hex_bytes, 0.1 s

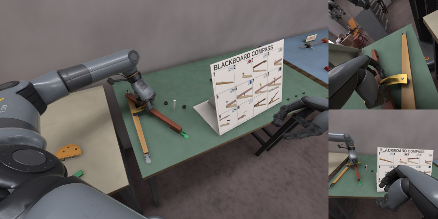R 308 327 224, -50 87 -4, -8 0 100, 25, tips 16 26 124, 25 67 125, 6 68 125, -13 40 66. L -89 531 482, -2 100 5, -80 -4 59, 6, tips 17 -29 107, 25 -59 109, 6 -45 64, -14 -42 56. Base. Head 25 49. Camera 569, 0 75 66, 100 0 0

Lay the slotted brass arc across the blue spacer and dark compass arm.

800800800800800800BD88008008008008008008008008008008008008097F980F800800800FFF800800800800800800800800800800800800800800800800800
